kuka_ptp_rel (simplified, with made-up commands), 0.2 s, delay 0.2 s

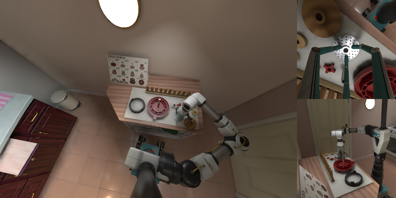R joints 80 55 -73 115 -95 99 139, 441 -184 36, 0 0 -100, -18 98 0, 38, tips 0 -25 200, 22 13 200, -22 13 200. Torso joints 301. Base. Camera 103 9 946, 43 13 -90, 28 -96 -1

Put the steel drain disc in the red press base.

GRIP(12.2)
SET_thumb({thumb_x 0.0, thumb_y -1.5, thumb_z -2.3})
SET_index({index_x -0.6, index_y -0.4, index_z -2.6})
SET_middle({middle_x 1.3, middle_y -1.2, middle_z -3.3})
